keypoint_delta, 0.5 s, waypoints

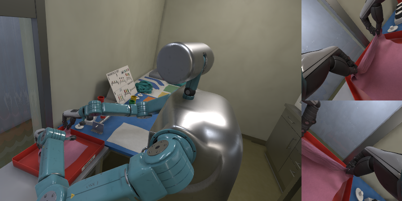R -365 610 820, -29 95 7, -92 -30 25, 0, tips 14 39 125, 22 50 125, 4 49 127. L -400 615 648, -23 96 19, 73 30 -61, 0, tips 14 -39 125, 21 -48 125, 4 -48 125. Base. Camera 724, 7 41 91, 98 -17 0

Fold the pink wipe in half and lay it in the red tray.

R469527510498500501498500501t506536482i497479489m500487492 L470528509497499502497498502t505465482i497522489m501511494 B500499500
